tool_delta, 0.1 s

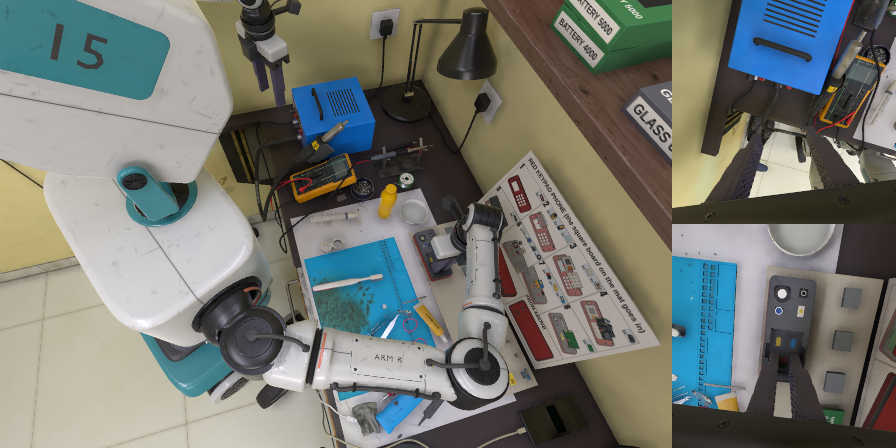R 288 863 312, -3 100 -1, 97 3 24, 15. L -151 648 694, 0 100 0, 66 0 -76, 60. Base. Camera 898, 1 89 45, 100 -2 0

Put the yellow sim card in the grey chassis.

R500500500 B500500500
